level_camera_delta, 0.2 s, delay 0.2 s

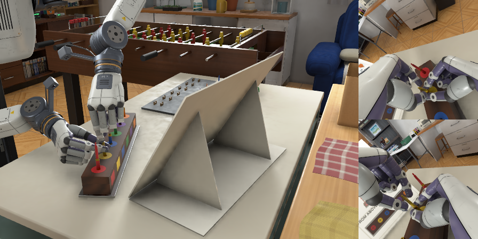R -180 376 707, 96 28 -4, -4 0 -100, 0, tips 15 37 124, 17 54 126, 6 44 67, -10 42 60, -22 40 54. L -178 340 707, 0 100 1, -4 -1 100, 4, tips 15 -33 124, 15 -61 125, 6 -44 74, -10 -40 66, -21 -39 59. Base. Camera 448, 0 40 92, 100 0 0

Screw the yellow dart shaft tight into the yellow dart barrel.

R499500500500500500501t500504499i501496499m500500501r500500499l500500499 L500500500500410500499t500500500i500500500m500500499r500500500l500500500 B500500500
